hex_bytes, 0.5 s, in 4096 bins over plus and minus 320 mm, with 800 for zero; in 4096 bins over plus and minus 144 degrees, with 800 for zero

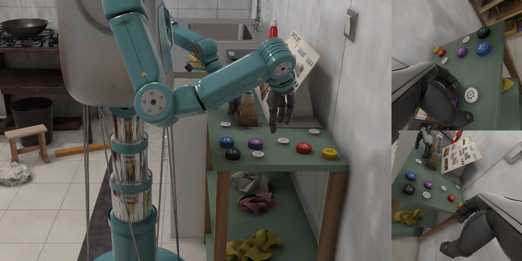R 217 467 1080, 0 100 0, 49 0 87, 54, tips 15 12 124, 21 81 126, 4 81 125. L 107 617 1551, 0 100 1, -74 -1 67, 55, tips 15 -12 125, 21 -82 125, 4 -82 125. Base. Camera 680, 1 41 91, 100 -1 0

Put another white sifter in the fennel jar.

80080080080080080070780080080080080080080080080083679C8547FF7FF84C6BC800800800800800800800800800800800800
